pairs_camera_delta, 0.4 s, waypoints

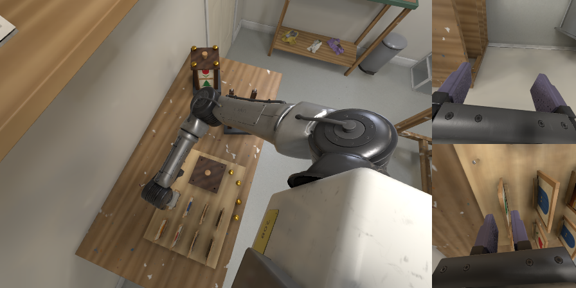R -190 223 714, 0 36 93, 94 32 -12, 23. L -346 638 365, 0 37 93, -46 82 -33, 94. Base. Head -62 68. Camera 861, 0 -37 -93

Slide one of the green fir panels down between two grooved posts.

R: position x=+1 y=+9 z=+23 rotation rx=+0.0 ry=-0.1 rz=+0.0 | L: position x=+0 y=+0 z=+0 | base forward=+0 left=+0 turn_left=+0.0
